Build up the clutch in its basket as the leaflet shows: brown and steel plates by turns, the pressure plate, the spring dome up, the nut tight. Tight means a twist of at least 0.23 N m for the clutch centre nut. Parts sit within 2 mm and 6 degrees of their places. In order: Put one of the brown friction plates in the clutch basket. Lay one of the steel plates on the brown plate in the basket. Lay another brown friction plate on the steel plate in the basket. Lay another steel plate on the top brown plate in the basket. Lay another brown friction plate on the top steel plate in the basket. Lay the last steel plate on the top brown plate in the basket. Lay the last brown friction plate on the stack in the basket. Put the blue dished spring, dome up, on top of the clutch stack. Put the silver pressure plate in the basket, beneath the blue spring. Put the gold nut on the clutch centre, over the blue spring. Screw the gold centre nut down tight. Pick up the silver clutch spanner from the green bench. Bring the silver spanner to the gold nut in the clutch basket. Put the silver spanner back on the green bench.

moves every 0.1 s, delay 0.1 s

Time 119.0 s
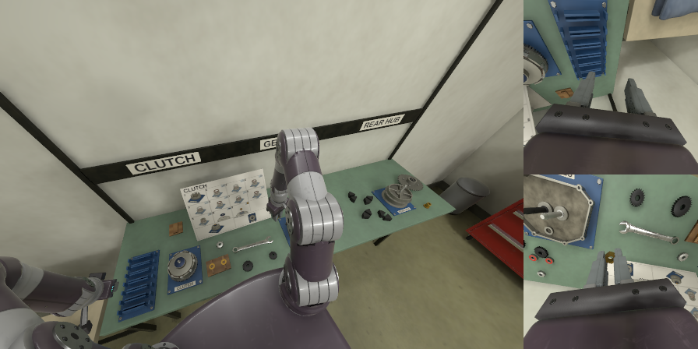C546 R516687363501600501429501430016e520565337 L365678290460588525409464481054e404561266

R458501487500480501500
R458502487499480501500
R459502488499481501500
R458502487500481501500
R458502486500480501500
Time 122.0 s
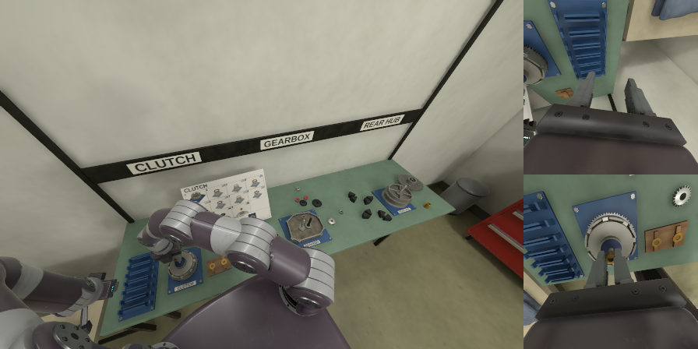C546 R410699322500600500593500536016e459595305 L366678290460588525409464481054e405561266

R501498500500455500500
R501499500500471500500
R501499499
hold
hold
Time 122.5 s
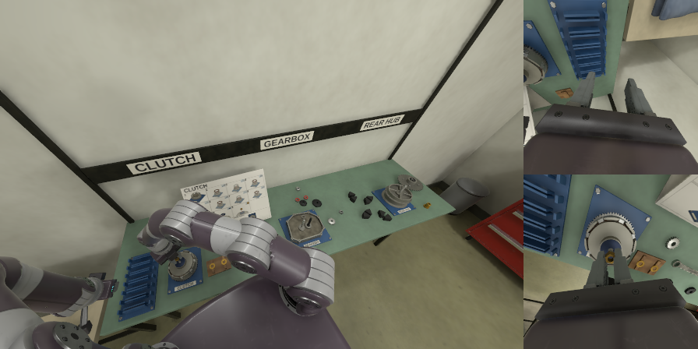C546 R410699322500600500562500579016e459595305 L366678290460588525409464481054e405561266

R502499500500500500500
hold
R501501499
R501504498
R502507498
R502508498
R502508499
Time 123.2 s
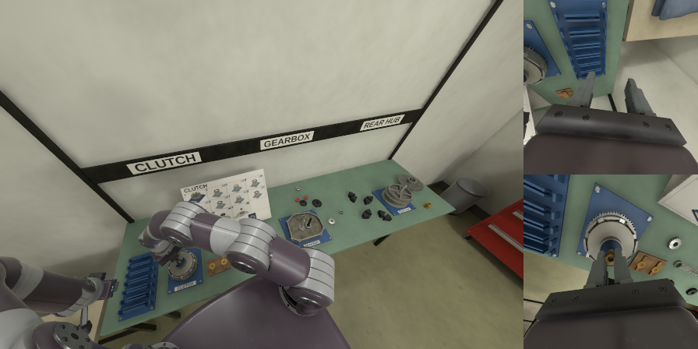C546 R410702321500600500562500579016e458597305 L366678290460588525409464481054e405561266

R502508499
R501506500
R501504500
hold
hold
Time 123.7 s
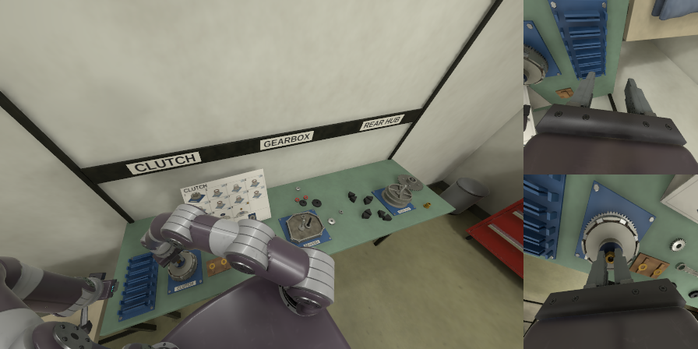C546 R410705321500600500562500579016e457599306 L365678290460588525409464481054e404561266

hold
R501502499500522501500
R501502499501544500500
R500502499501554500500
R500502499501555500500
R500502499501555500500
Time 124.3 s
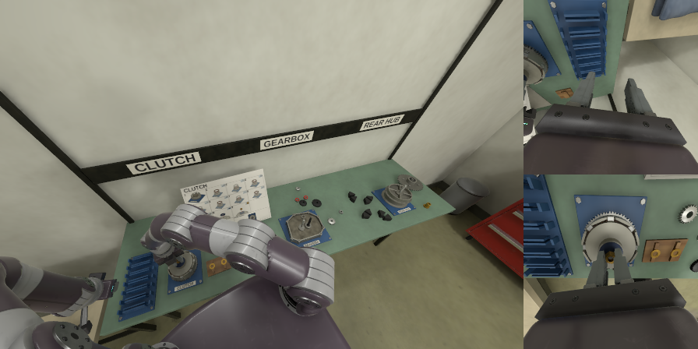C546 R410705321500600500592500538016e457599305 L365678290460588525409464481054e404561266

R500502499501554500500
R500501499501554500500
R500501499501555500500
R500501499501555500500
R500501499501555500500
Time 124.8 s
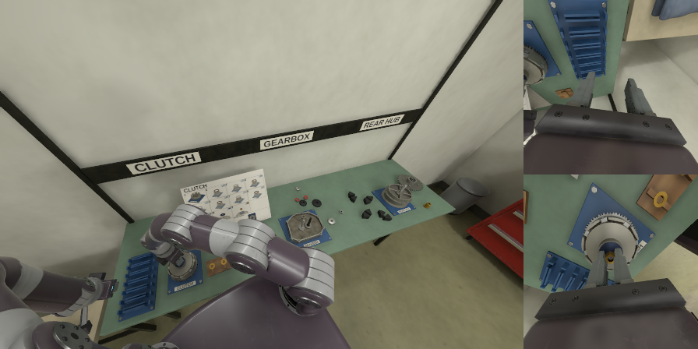C546 R410705321500600500582500442016e457599305 L365678290460588525409464481054e404561266

R500501499501555500500
R500501499501555500500
R500500499501554501500
R500500499501554501500
R500500499501554501500
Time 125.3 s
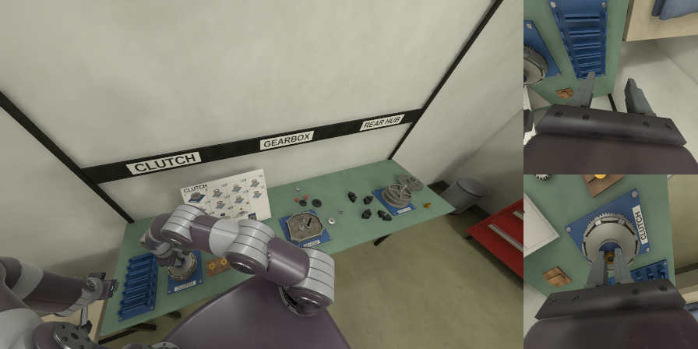C546 R410705321500600500495500400016e457599305 L365678290460588525409464481054e404561266

R500500499501555500500
R500500499500555500500
R500500499501554501500
R500499499501555501500
R500499499501555500500
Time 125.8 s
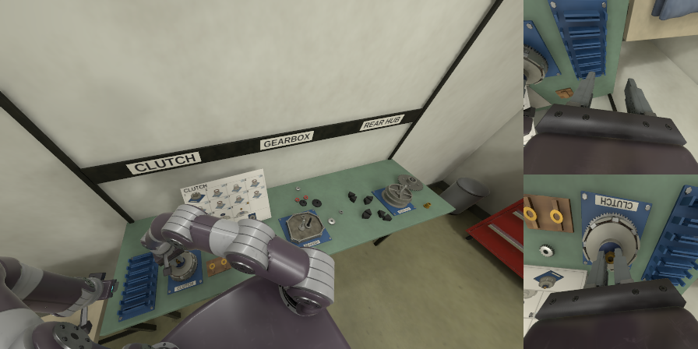C546 R410705321500600500413500450016e458599305 L365678290460588525409464481054e405561266

R500499499501554500500
R500499499501555500500
R500499499501555501500
R500499499501554501500
R500499499501554500500
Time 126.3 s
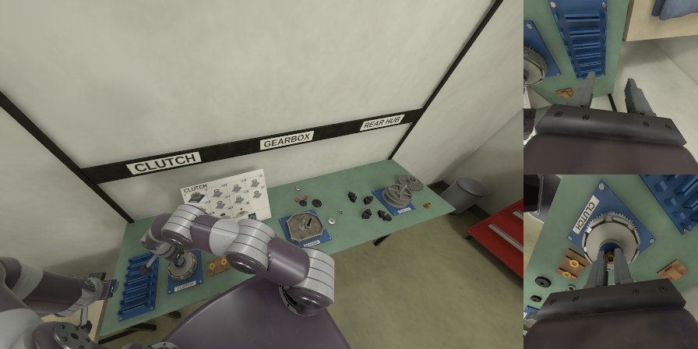C546 R410705321500600500412500547016e458599305 L365678290460588525409464481054e405561266

R501498499501555500500
R501498499501555500500
R501498499501551500500
R500498499501532501500
R500498499500512501500
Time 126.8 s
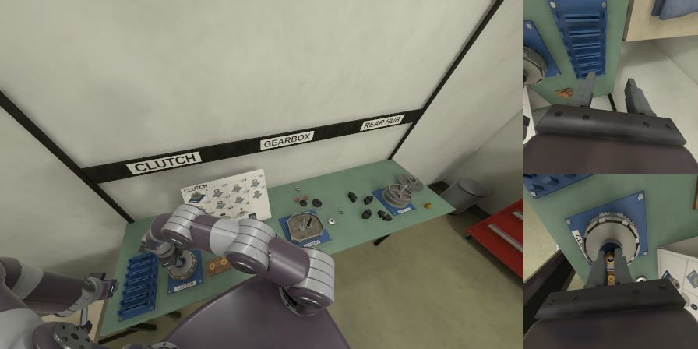C546 R411705321500600500496500600016e458599305 L366678290460588525409464481054e405560266

hold
hold
R501498499500500500510
hold
hold
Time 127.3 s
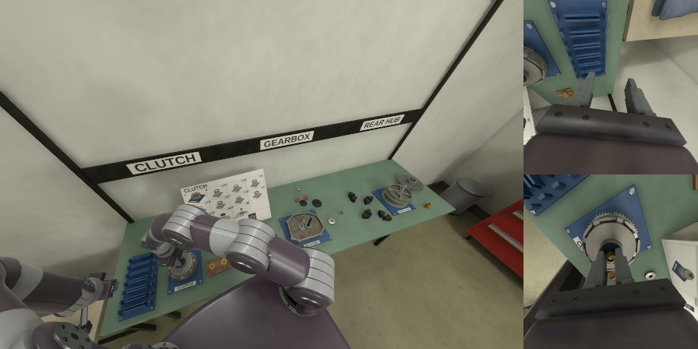C546 R410705321500600500501500600027e458599305 L366678290460588525409464481054e405560266

R501499500
R501499500500496500500
R501499500500478500500
R501499500500458501500
R501499500499448501500
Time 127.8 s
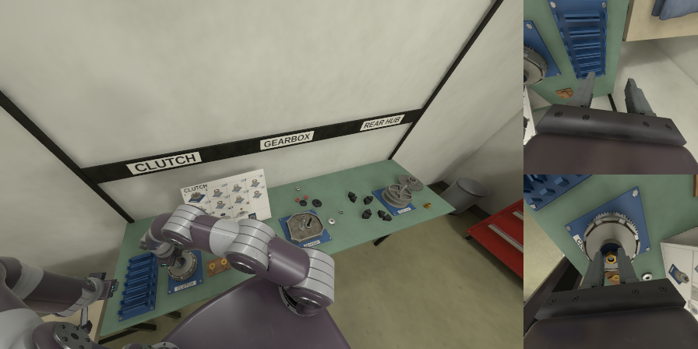C546 R410705321500600500479500598026e458599305 L366678290460588525409464481054e405561266

R502499499499446500500
R502499499499446500500
R502499500499446500500
R501499500499446500500
R501499499499446500500
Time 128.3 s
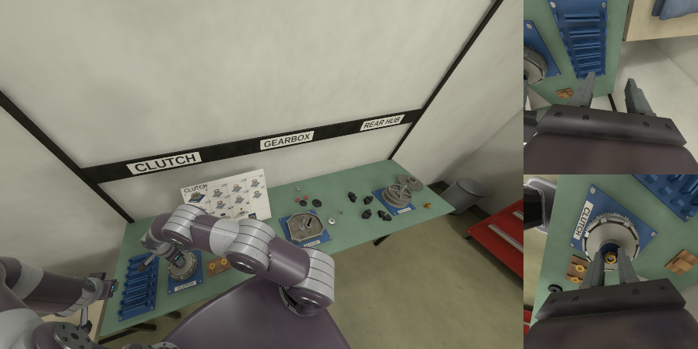C546 R410705321500600500406500534026e458599305 L366678290460588525409464481054e405561266

R501499499499446501500
R502499500499446501500
R502499500500446500500
R501499500500445500500
R501500499499446500500
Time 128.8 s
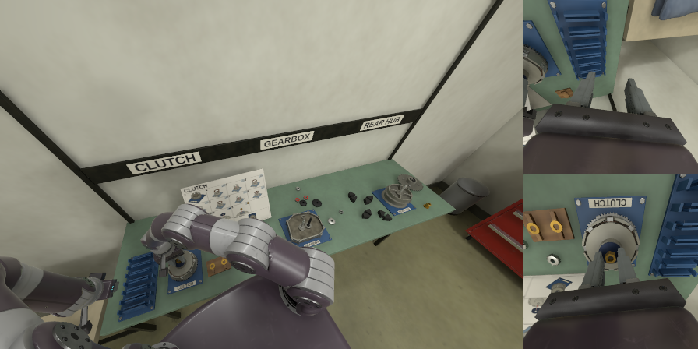C546 R410705321500600500421500439026e458599305 L366678290460588525409464481054e405561266

R502500499499446500500
R502499500499446500500
R501498500499446501500
R501499500499446501500
R501499499500446500500
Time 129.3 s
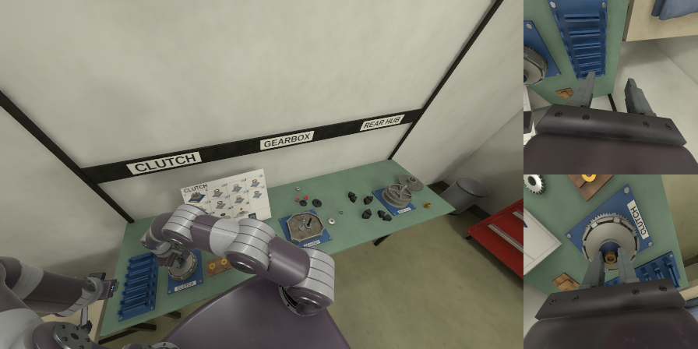C546 R410705321500600500499500400026e458599306 L366678290460588525409464481054e405561266

R501499499500446500500
R501499500500447501500
R502499500499446501500
R502499500499446500500
R501499500500446500500
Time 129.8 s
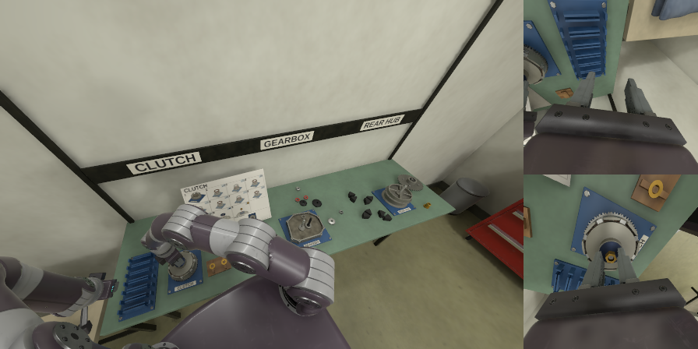C546 R410705321500600500584500446026e458599305 L366678290460588525409464481054e405561266

R501499499500446500500
R501499499499446500500
R501499500499449501500
R502499500500468501500
R502499500500488500500
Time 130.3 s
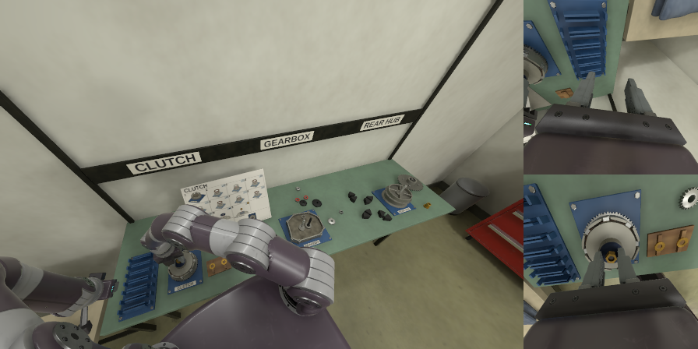C546 R410705321500600500592500540026e458599305 L366678290460588525409464481054e405561266

hold
hold
R501499499
R501499499500501501474
Re496498500
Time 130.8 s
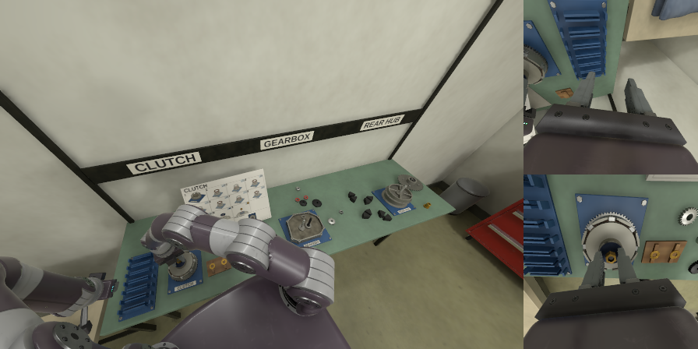C546 R411705321500600500587500549017e458599305 L366678290460588525409464481054e405561266

R501499500500500500500
hold
R501499499500512500500
R501499499501534500500
R501499499501548500500
